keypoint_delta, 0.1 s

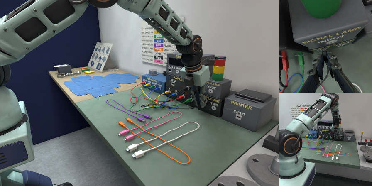R 265 298 669, 33 91 25, 59 1 -81, 12. Base. Camera 355, -1 35 94, 100 3 0

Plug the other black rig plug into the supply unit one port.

R507500505509498493495498512 B500500500
